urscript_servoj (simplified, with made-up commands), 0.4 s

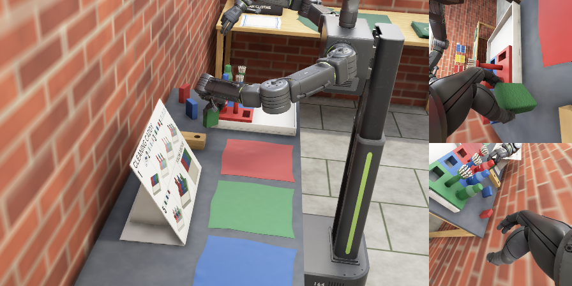R joints 91 76 -79 95 109 -61 -64, 545 -364 272, 40 -13 -91, 32 95 0, 50, tips 12 8 104, 20 71 106, 6 71 105, -8 34 55, -18 32 50. L joints 77 50 -89 86 128 -63 -121, 529 152 113, 37 -34 -86, 67 75 0, 57, tips 13 -6 105, 20 -76 105, 5 -76 105, -8 -35 48, -18 -34 43. Torso joints 762. Base. Camera 292 1920 996, 11 -86 -50, -99 -15 4
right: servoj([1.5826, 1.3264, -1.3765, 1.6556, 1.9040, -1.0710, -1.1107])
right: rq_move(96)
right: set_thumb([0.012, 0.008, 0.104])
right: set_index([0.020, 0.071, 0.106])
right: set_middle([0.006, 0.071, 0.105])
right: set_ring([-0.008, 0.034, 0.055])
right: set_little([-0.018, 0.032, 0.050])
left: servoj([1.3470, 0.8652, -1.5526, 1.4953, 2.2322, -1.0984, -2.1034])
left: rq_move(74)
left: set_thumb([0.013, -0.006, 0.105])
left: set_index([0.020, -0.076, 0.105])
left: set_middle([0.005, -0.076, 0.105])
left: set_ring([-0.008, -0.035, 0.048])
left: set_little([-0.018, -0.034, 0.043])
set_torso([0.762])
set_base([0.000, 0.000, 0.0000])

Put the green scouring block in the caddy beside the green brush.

right: servoj([1.5846, 1.3258, -1.3754, 1.6545, 1.9046, -1.0736, -1.1099])
right: set_thumb([0.012, 0.007, 0.104])
right: set_middle([0.006, 0.071, 0.106])
right: set_little([-0.017, 0.032, 0.050])
left: servoj([1.4959, 0.8938, -1.4938, 1.5460, 2.2623, -1.2217, -1.9578])
left: rq_move(120)
left: set_thumb([0.013, -0.022, 0.103])
left: set_index([0.019, -0.068, 0.105])
left: set_middle([0.005, -0.069, 0.104])
left: set_ring([-0.008, -0.035, 0.047])
set_torso([0.761])
set_base([0.000, 0.000, 0.0001])
